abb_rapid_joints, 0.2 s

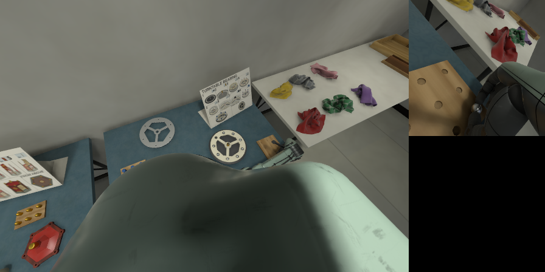R joints 88 28 56 11 -48 -18, 151 -672 788, 0 0 -100, 27 -96 0, 8, tips 23 34 129, 24 72 131, 8 52 89, -14 48 79. Torso joints 717. Base. Camera 86 -30 1678, 41 -22 -89, -47 -88 0
MoveAbsJ [88.1,28.1,55.9,11.0,-48.2,-18.5], vmax, fine, tool0;
g_MoveTo 8.5;
Set_thumb [22.6,34.4,129.1];
Set_index [24.2,71.7,130.9];
Set_middle [8.4,52.3,89.0];
Set_ring [-13.6,48.4,79.4];
Set_torso [717.3];
Set_base [0.0,0.0,0.0];

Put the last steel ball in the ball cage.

g_MoveTo 3.2;
Set_thumb [22.6,39.4,127.1];
Set_index [24.2,68.7,128.9];
Set_middle [8.3,52.3,86.0];
Set_ring [-13.6,48.4,76.4];
Set_base [0.2,0.0,0.0];
